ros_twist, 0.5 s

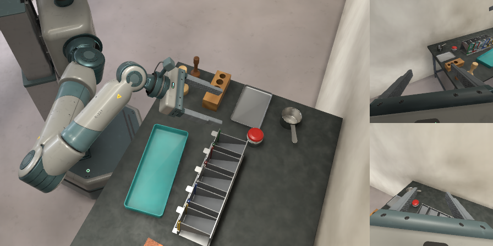R 395 -603 1206, 83 -32 -46, -38 -92 -5, 94. L 599 53 1123, 43 -75 -50, -86 -51 3, 128. Camera 102 -1121 2051, 19 50 -85, 95 -32 3

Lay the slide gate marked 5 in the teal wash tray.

right_twist: {linear: {x: -0.120, y: -0.103, z: -0.191}, angular: {x: 0.15, y: 0.26, z: -0.36}}
right_gripper: {position: 0.075}
left_twist: {linear: {x: 0.000, y: 0.000, z: 0.000}, angular: {x: 0.00, y: 0.00, z: 0.00}}
left_gripper: {position: 0.128}
